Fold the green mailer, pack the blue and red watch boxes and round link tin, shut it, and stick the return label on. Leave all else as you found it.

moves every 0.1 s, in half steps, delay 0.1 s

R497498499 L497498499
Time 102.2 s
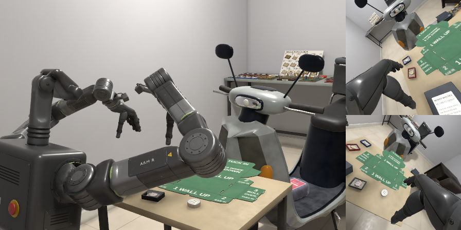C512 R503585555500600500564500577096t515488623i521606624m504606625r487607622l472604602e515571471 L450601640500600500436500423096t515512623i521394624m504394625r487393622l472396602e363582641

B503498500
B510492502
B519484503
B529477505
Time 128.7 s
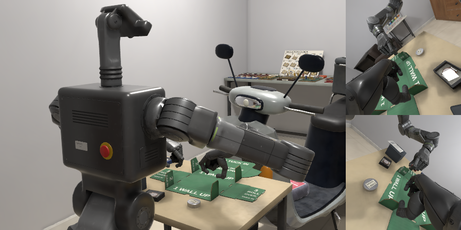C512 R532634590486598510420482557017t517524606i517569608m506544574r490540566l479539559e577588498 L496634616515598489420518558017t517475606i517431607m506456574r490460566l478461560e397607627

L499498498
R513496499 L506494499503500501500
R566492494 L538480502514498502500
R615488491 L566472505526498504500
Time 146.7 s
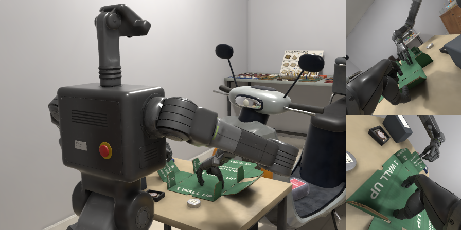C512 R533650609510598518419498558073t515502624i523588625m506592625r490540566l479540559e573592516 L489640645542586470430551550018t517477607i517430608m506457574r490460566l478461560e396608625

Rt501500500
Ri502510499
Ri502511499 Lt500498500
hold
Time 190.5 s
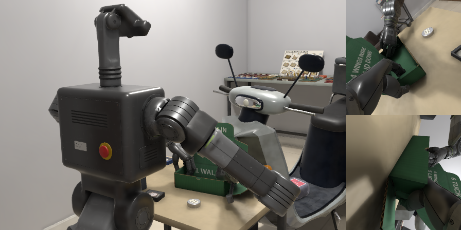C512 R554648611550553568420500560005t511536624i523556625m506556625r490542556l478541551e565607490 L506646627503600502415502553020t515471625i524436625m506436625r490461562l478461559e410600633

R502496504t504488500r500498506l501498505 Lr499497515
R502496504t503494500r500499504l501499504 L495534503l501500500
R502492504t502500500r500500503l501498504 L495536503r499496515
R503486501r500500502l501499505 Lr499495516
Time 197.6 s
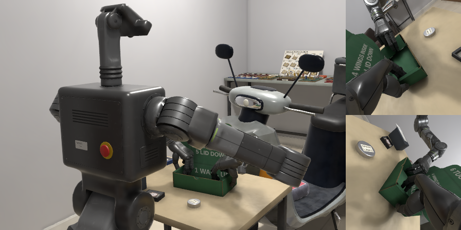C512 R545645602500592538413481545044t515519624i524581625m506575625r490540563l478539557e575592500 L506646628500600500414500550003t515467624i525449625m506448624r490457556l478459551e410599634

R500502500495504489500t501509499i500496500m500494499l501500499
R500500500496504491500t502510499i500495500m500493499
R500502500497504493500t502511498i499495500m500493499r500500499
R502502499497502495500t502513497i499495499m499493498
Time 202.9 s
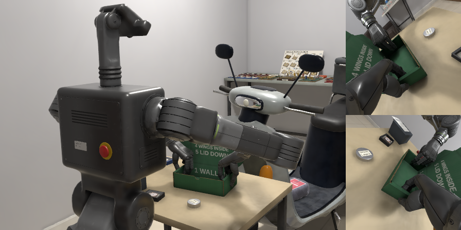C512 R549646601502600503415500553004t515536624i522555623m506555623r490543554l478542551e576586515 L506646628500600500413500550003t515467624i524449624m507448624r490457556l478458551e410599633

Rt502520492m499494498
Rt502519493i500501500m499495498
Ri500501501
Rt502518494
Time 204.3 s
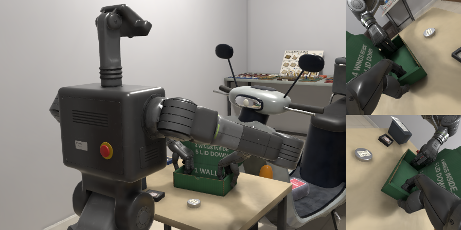C512 R549646602501600501415500553013t515531623i522560623m506558623r490544554l478542551e576586515 L506645628500600500413500550014t516472624i525442625m507442624r490458557l478459552e410599634

Lt499498500r500501507l501502504
Li499499500m499500500l501502505
Rr499500501 Lr500501505l501500503
Lt500499500l500500503
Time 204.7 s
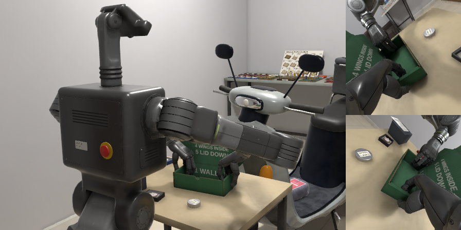C512 R549646602501600501415500553012t515530624i522557623m506559623r490544554l478542551e576586516 L506645628500600500413500550020t515471624i524435625m506435625r490459563l478461557e410599634

R502490495499498503500t500494500i500507501m500508501r499500503l500499502 L493494494t500506500i500494500m500494500r499500503
R502466490499494503500t500488501i501515502m500515502r500498505l500499503 L485486487t500512500i500488500m500488500
R499430487t500484501i501521502m500520502r501497508l500499504 L484458485t500517500i500484500m500484500l501500501
R492396488500496500500t500482500i501521501m500520501r501498507l501498506e517452490 L488416488t500516500i500484500m500484500
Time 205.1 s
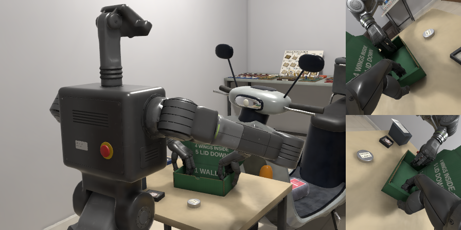C512 R549642601500600500414500551030t515523624i523567625m506569625r489542558l477541553e578583514 L504643627500600500414500550036t515478624i524427625m506427625r490460566l478461559e408598634

R513402470503508501500i500515501e523448459 L475406498502488499500
R553436443510526502500i500508500r500500502e521464407 L446428516502468499500
R585470417514542502500r500500502e514478362 L420464541502448499500
R600478406516548501500l501500501e501472350 L412484571504434500500
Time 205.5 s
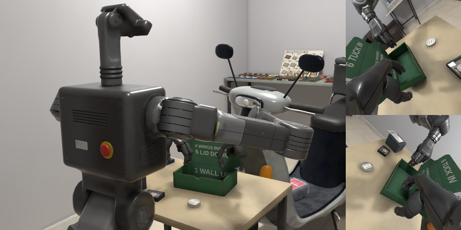C512 R556625592500600505421497561062t514508624i523585626m506585625r490541564l478539558e582575496 L496627629500600501407500536062t515491624i524414625m506414625r490460567l479461560e395591636

R578484427512538501500 L429500605505428502500
R541492464 L461506645505426502500
R507500497502504499500 L494510668505426502500
R500502504 L513514681505424502500e551502516
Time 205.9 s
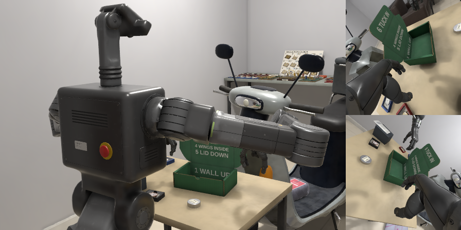C512 R569623580501599512435491576063t514507624i524585625m506585625r490541565l479539559e581572482 L484627653498600505401499484062t515492624i524414625m506414625r490460567l479461560e386588635

L523516665507426501500
L524520634508426503500
L520532587508438503500
L513552542507458501500
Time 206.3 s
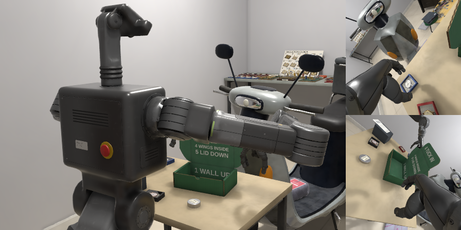C512 R570623581501599512436491576063t514507624i524585625m506585625r490541566l479539559e581571482 L488631686493600506424499435062t515492624i524414625m506414625r490460567l479461560e401590638

L505552511504478500500
L500532500
hold
hold
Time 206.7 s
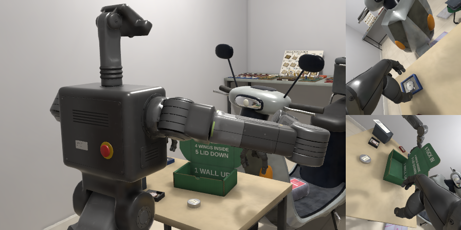C512 R569623580501599512436491576063t514507624i524585625m506585625r490541566l479539559e581571481 L489639689492599507434500425062t515492624i524414625m506414625r490460567l479461560e404594636

hold
hold
hold
R497496497
R496494495 L498496496
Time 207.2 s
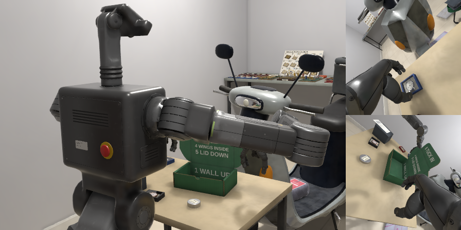C512 R569623580501599512436491576063t514507624i524585625m506585625r490541566l479539559e581571481 L489639689492599507434500425062t515492624i524414625m506414625r490460567l479461560e404594636

R496496495
hold
hold
L498526501
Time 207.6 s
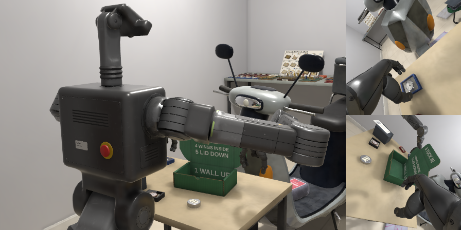C512 R569623580501599513436491576063t514507624i524585625m506585625r490541566l479539559e581571481 L489639689492599507434500425062t515492624i524414625m506414625r490460567l479461560e404594636

L498552501t500506500i500495500m500495500
L497554499
L497534499
L499518498
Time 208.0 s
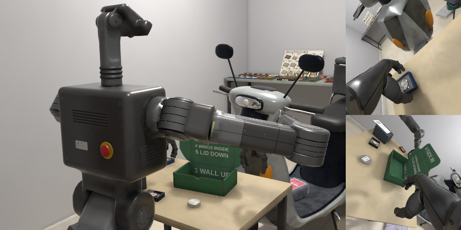C512 R569623580501599512436491576063t514507624i524585625m506585625r490541566l479539559e581571481 L489649689492599507434500425072t515497624i524410625m506410625r490460567l479461560e404597634

hold
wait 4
L497496499
hold
hold
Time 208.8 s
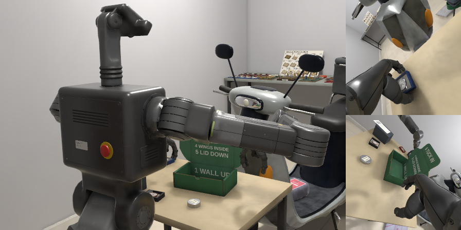C512 R569623580501599512436491576063t514507624i524585625m506585625r490541566l479539559e581571481 L489650689492599507434500425073t515497624i524410625m506410625r490460567l479461560e405598634

hold
Lt500494500i500507500m500505500
hold
Lt500494500m500505500
Lt500495500i500506500m500505500
Lt500495500i500506500m500505500
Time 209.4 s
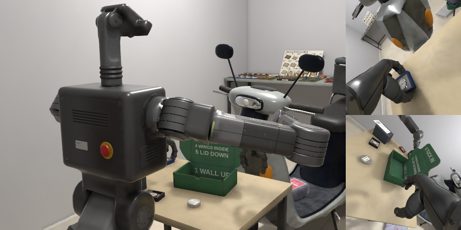C512 R569623580501599512436491576063t514507624i524585625m506585625r490541566l479539559e581571481 L489650689492599507434500425061t515492624i524416625m506415625r490460567l479461560e405598634

Lt500495500m500505500
Lt500496500i500501500m500505500
Lt500501500m500505500
Lt500499500m500500501
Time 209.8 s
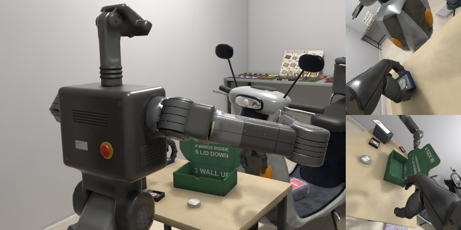C512 R569623580501599512436491576063t514507624i524585625m506585625r490541566l479539559e581571481 L489650689492599507434500425054t515489624i524420625m506420625r490460567l479461560e405598634

Lt501493500i500503500m500501500r500500498l500500499
Lt501487499i500505500m500503499r500500497l500500497
Lt501485499i499506500m500505499
L497494499t501487499i499507500m500506499r500500497l501500497
L497486499t500487498i499508499m500507498r500500497l501499498
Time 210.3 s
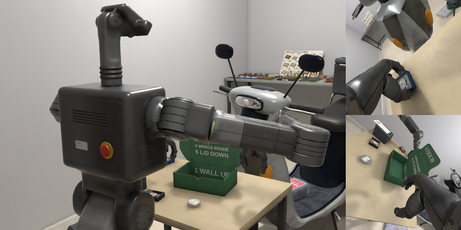C512 R569623580501599512436491576063t514507624i524585625m506585625r490541566l479539559e581571481 L489650689492599507434500425051t515487624i524420625m506420625r490460564l479461557e404598634

L498470501i500509499m500508498l501499498
L500448500r500500497l500500498e495476513
L500420500t501486499i500507499m500507499l500500498
L497392499
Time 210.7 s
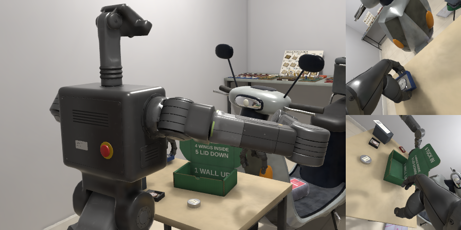C512 R569623580501599512436491576063t514507624i524585625m506585625r490541566l479539559e581571481 L489642689492599507434500425051t514487624i524421625m507421625r490460561l479460554e403593637

L497404499r500499497l500499498
L497450499
hold
Lr500499498l500499498
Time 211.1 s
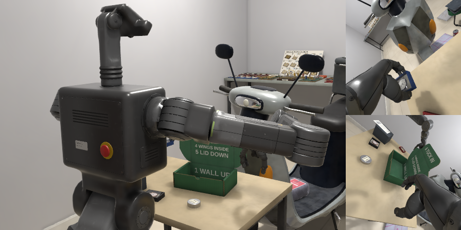C512 R569623580501599513436491576063t514507624i524585625m506585625r490541566l479539559e581571481 L488627689492599507434500425051t514488624i524421625m507421625r490459558l478459552e403589639

hold
L487496462500514500500
L463496396500534500500r500498499
L450498347500552500500
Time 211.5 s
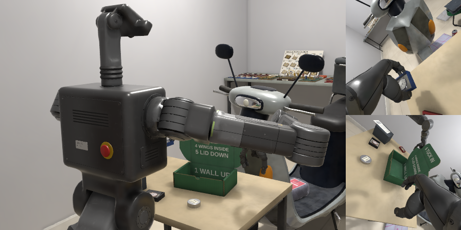C512 R569623580501599512436491576063t514507624i524585625m506585625r490541566l479539559e581571481 L487627684492599508429500430051t514487624i524421625m507421625r490458556l478458551e396589637

R497496497500500500500 L459498334500560500500e406486477
L479500344498562501500
L504500364498562501500
L526502380498562501500
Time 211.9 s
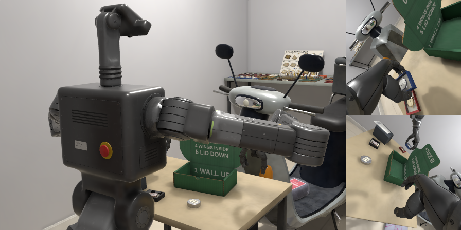C512 R569623580501599512436491576063t514507624i524585625m506585625r490541566l479539559e581571481 L480627651496599511406500466051t515487624i524421625m507421625r490457556l478458550e381587633

L548500399498562501500
L569500415498562501500
L591500430497562499500
L612502442498562501500
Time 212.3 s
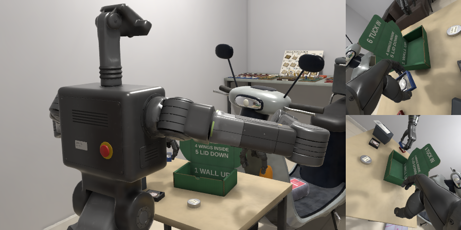C512 R569623580501599512436491576063t514507624i524585625m506585625r490541566l479539559e581571481 L492627630501599511401500511051t515487624i524421625m507421625r490457556l478458550e395591636

L634504456500562500500
L625502469499552498500t502486498
L570500485499530498500
L518498496
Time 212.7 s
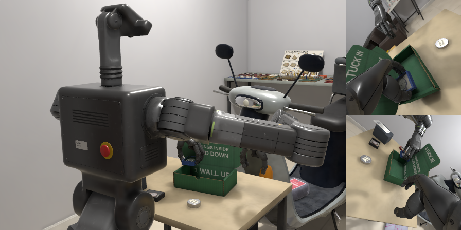C512 R569623580501599512436491576063t514507624i524585625m506585625r490541566l479539559e581571481 L518628622505599509413500549051t515487624i524421625m507421625r490457556l478458550e421593637

hold
hold
hold
hold
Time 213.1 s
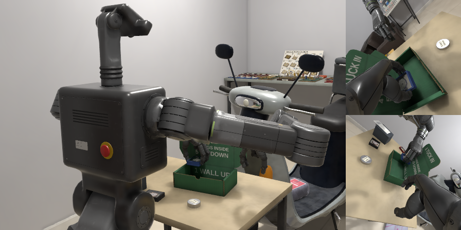C512 R569623580501599512436491576063t514507624i524585625m506585625r490541566l479539559e581571481 L518628622505599509414500550051t515487624i524421625m507421625r490457556l478458550e421593637

L500500500
hold
hold
hold
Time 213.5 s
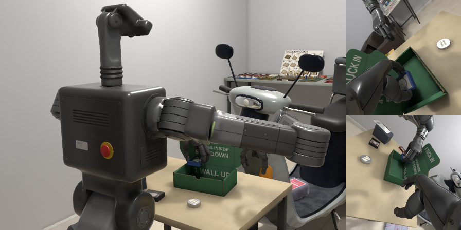C512 R569623580501599512436491576063t514507624i524585625m506585625r490541566l479539559e581571481 L519629622505599509414500550051t515487624i524421625m507421625r490457556l478458550e421593637

hold
L500532504
L501564506
L500574504
L500564504
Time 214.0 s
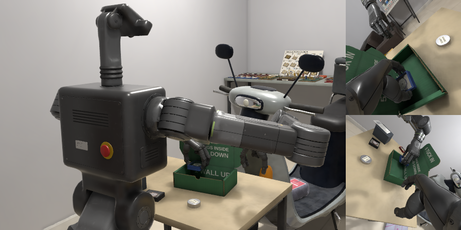C512 R569623580501599512436491576063t514507624i524585625m506585625r490541566l479539559e581571481 L519637623505599509414500550051t515487624i524421625m507421625r490457556l478458550e420597634

L499550503
L499536503
L500522504
L500512504
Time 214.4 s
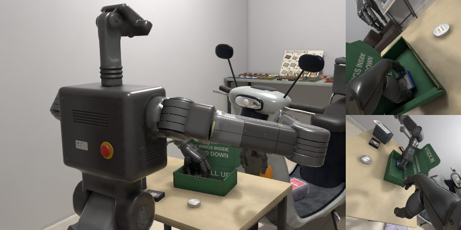C512 R569623580501599512436491576063t514507624i524585625m506585625r490541566l479539559e581571481 L520648624505599509414500550051t515487624i524421625m507421625r490457556l478458550e421601632

L499504503e502496504
hold
hold
hold
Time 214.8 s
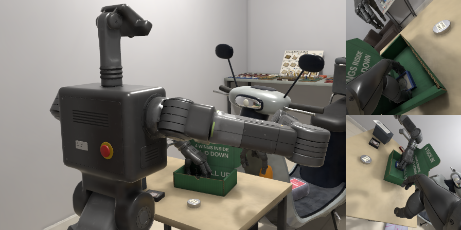C512 R569623580501599512436491576063t514507624i524585625m506585625r490541566l479539559e581571481 L520649624505599509414500550051t516487624i524421625m507421625r490457556l478458550e421600632

Lt500489499i499505500m500505499
Lt500496500i500502500m500502500
L498498501t500501500i500499500m500499500
Lt500501500i500499500m500499500
Lt500502500i500498500m500498500
Lt500502500i500498500m500498500
Lt500505500i500495500m500495500r500501501l500501501
L497498499t500503500r500501502l501503503
Lt500501500r500502506l500501504
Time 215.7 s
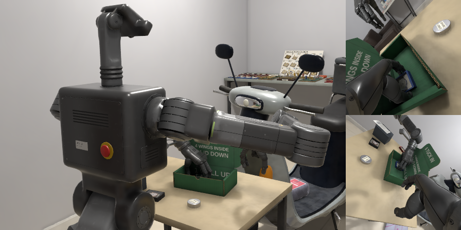C512 R569623580501599512436491576063t514507624i524585625m506585625r490541566l479539559e581571481 L520649624505599509414500550062t515493624i524415625m507415625r490458557l478460551e421600632

Lr500501504l501501503
L497494499r500501506l501500506
L497478499r500501505
L497452497
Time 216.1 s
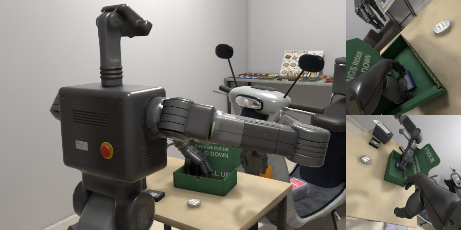C512 R569623580501599512436491576063t514507624i524585625m506585625r490541566l479539559e581571481 L520648624505599509414500550062t515492624i524415625m507415625r490459564l479461558e421600633

L492408493l500500502
L487380486500494500500r500500501
L470408487500466500500
L448464493500436500500
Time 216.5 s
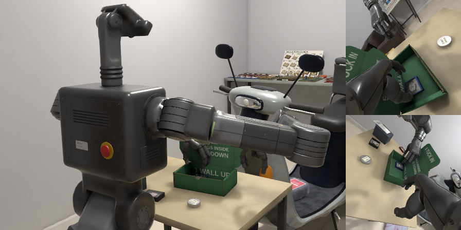C512 R569623580501599512436491576063t514507624i524585625m506585625r490541566l479539559e581571481 L517628622504599510409500541062t515492624i524415625m507414625r490460566l479461560e418593637

L419492511500418500500
L401498530500410500500
L394500547498406501500
L396500557498406501500
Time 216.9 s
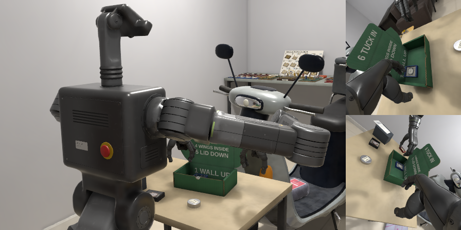C512 R569623580501599512436491576063t514507624i524585625m506585625r490541566l479539559e581571481 L498627627498599511402500479062t515492624i524415625m507414625r490460566l479461560e400595635

L407500567500404500500
L423502577500406500500
L433504594499406503500
L437506608499406503500e505500502
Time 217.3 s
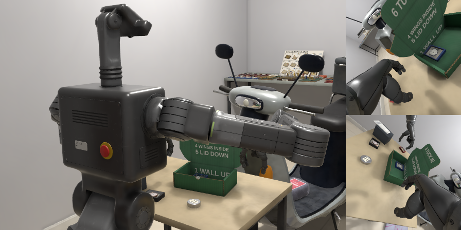C512 R569623580501599512436491576063t514507624i524585625m506585625r490541566l479539559e581571481 L480627644492600506439500421062t515492624i524415625m507414625r490460566l479461560e392597632

L444510614501406502500e520500504
L452512610501406502500e535506504
L463516592499406503500e554514504
L473524570499410503500e564518501
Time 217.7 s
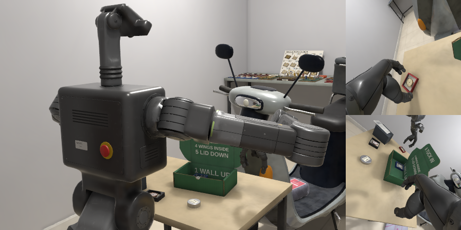C512 R569623580501599512436491576063t514507624i524585625m506585625r490541566l479539559e581571481 L470630666490599499503500400062t515492624i524415625m507414625r490460566l479461560e398598633

L485542540501432502500
L493558514501460502500
L498544501500482500500
L499516498500494500500
